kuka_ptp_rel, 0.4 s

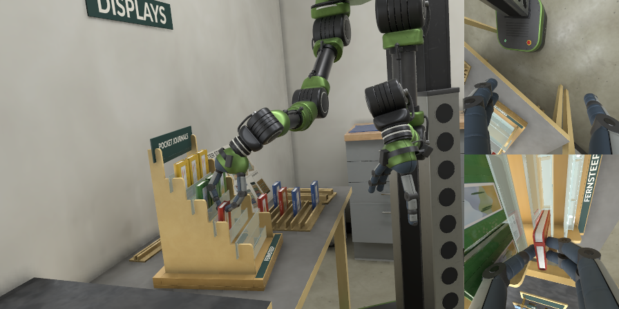R joints -48 44 48 -51 -68 -92, 637 244 199, 31 11 -94, -87 43 -24, 9, tips 0 -13 146, 12 14 146, -12 13 146. L joints 49 -6 129 -16 -103 -145, 281 463 206, 0 -26 -97, 0 97 -26, 126, tips 0 75 145, 12 -74 147, -12 -74 147. Torso joints 662. Base. Camera 793 1304 504, -18 -97 -16, -97 20 -11

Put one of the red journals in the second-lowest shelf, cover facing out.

R: PTP_REL {A1 -0.01, A2 -0.12, A3 1.03, A4 0.27, A5 -0.57, A6 -0.75}
R: GRIP(13.3)
R: SET_thumb({thumb_x 0.0, thumb_y -13.9, thumb_z 5.2})
R: SET_index({index_x 0.0, index_y 9.8, index_z 2.7})
R: SET_middle({middle_x 0.0, middle_y 9.7, middle_z 2.3})
